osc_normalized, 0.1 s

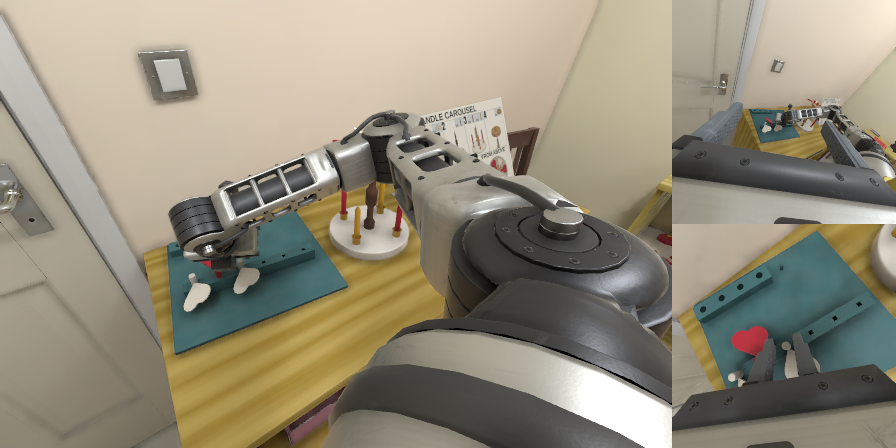R 488 -338 85, 39 -46 -80, -76 -64 1, 26. L 345 166 499, 45 -88 -17, -86 -48 20, 110. Base. Head -58 37. Camera 87 -73 485, 43 -68 -60, -84 -54 0

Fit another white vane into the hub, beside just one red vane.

[0.009, -0.009, -0.037, 0.000, 0.000, 0.000, 0.53, 0.000, 0.000, 0.000, 0.000, 0.000, 0.000, -1.00, 0.000, 0.000, 0.000, 0.000, 0.000]
